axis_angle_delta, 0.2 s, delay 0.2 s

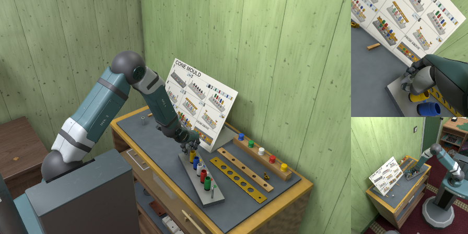R 156 -539 920, 6 -2 -100, 6 -100 2, 15, tips 15 30 124, 24 61 125, 6 59 125. Base. Camera -685 149 1918, 64 -47 -60, -60 -80 -1

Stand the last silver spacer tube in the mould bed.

position: 0.0 0.0 1.9; rotation: -0.08 -0.79 0.61 0.2; gripper: 2.8; thumb: 0.0 -0.4 0.0; index: 0.1 0.9 0.0; middle: 0.1 0.9 0.0
base: 0.0 0.0 0.0
